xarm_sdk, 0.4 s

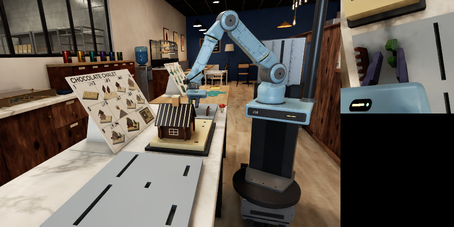R 499 -294 888, 66 25 -71, 35 -94 0, 30. Base. Camera 1379 256 1132, -76 -59 -27, -60 80 -5
arm.set_servo_cartesian([499.0, -293.7, 887.7, 179.8, -45.0, 20.6])
arm.set_gripper_position(349)
base.move(0.0, 0.0, 0.0)

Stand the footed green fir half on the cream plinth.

arm.set_servo_cartesian([499.2, -293.0, 886.7, 179.8, -45.0, 21.1])
arm.set_gripper_position(89)
base.move(0.2, 0.0, 0.0)
